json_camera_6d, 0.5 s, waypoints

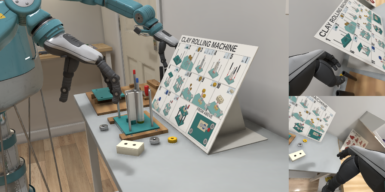R -116 1 648, 7 95 29, 98 -2 -19, 96, tips 15 -12 123, 21 106 124, 4 106 125. L 107 -127 1222, 8 95 29, -94 -3 35, 30, tips 15 -24 124, 24 -69 125, 6 -69 125. Base. Camera 393, -8 -95 -29
{"right": {"position": [-0.116, 0.001, 0.648], "rotation": [0.181, -0.301, 0.936, 0.981, -0.017, -0.195], "gripper": 0.096, "thumb": [0.015, -0.012, 0.123], "index": [0.021, 0.106, 0.124], "middle": [0.004, 0.106, 0.125]}, "left": {"position": [0.107, -0.127, 1.222], "rotation": [-0.346, 0.296, -0.890, -0.935, -0.032, 0.353], "gripper": 0.030, "thumb": [0.015, -0.024, 0.124], "index": [0.024, -0.069, 0.125], "middle": [0.006, -0.069, 0.125]}, "base": [0.000, 0.000, 0.000]}

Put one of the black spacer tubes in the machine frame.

{"right": {"position": [-0.116, 0.001, 0.648], "rotation": [0.181, -0.302, 0.936, 0.981, -0.017, -0.195], "gripper": 0.096, "thumb": [0.015, -0.012, 0.123], "index": [0.021, 0.106, 0.124], "middle": [0.004, 0.106, 0.125]}, "left": {"position": [0.109, -0.095, 1.229], "rotation": [-0.355, 0.297, -0.886, -0.932, -0.040, 0.360], "gripper": 0.030, "thumb": [0.015, -0.024, 0.124], "index": [0.023, -0.069, 0.125], "middle": [0.006, -0.069, 0.125]}, "base": [0.000, 0.000, 0.000]}
